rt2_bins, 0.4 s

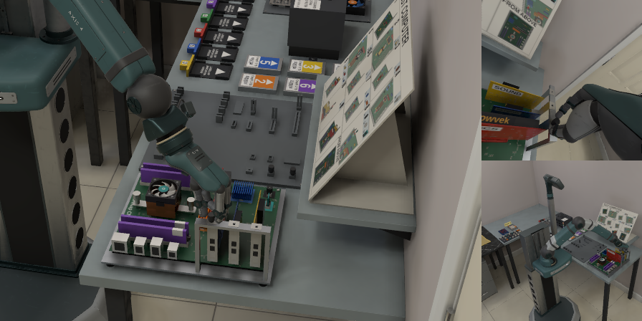R 376 603 150, 2 4 -100, 48 87 5, 8, tips 14 31 125, 18 62 126, 7 45 70. Base. Camera 1377 802 1040, -79 -12 -60, -16 99 2

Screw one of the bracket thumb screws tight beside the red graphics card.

0 128 128 128 128 128 128 255 126 136 127 130 120 127 128 128 128 128 128 128
